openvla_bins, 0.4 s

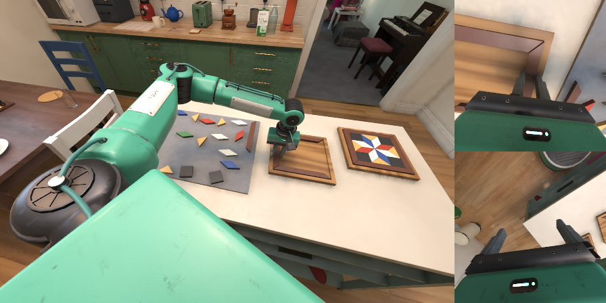R 610 201 177, 0 65 76, -79 -46 40, 110. L 209 10 704, 0 65 76, -97 -17 16, 22. Base. Head 38 49. Camera 576, 0 -65 -76

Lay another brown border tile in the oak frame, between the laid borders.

128 128 128 128 128 128 255 128 128 129 128 128 128 87 128 128 128 128 128
